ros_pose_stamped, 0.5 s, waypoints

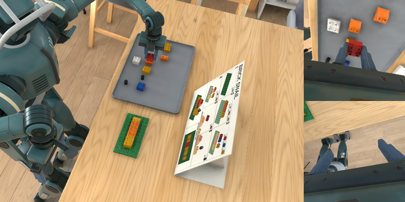R 325 -354 326, 0 0 -100, 0 -100 0, 110. L 430 344 87, 0 0 -100, 100 8 0, 31. Base. Camera 645 -718 1241, -10 58 -81, 96 28 8
right_pose: {position: {x: 0.3249, y: -0.3541, z: 0.3256}, orientation: {x: 1.000, y: 0.000, z: 0.000, w: 0.000}}
right_gripper: {position: 0.1100}
left_pose: {position: {x: 0.4298, y: 0.3437, z: 0.0870}, orientation: {x: -0.678, y: -0.735, z: 0.001, w: 0.000}}
left_gripper: {position: 0.0307}
base: {forward: 0.0000, left: 0.0000, turn_left: 0.000}

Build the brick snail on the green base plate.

right_pose: {position: {x: 0.3250, y: -0.3541, z: 0.3256}, orientation: {x: 1.000, y: 0.000, z: 0.000, w: 0.000}}
left_pose: {position: {x: 0.4485, y: 0.1500, z: 0.0902}, orientation: {x: -0.691, y: -0.723, z: 0.001, w: -0.001}}
left_gripper: {position: 0.0000}
base: {forward: -0.0002, left: 0.0001, turn_left: 0.000}
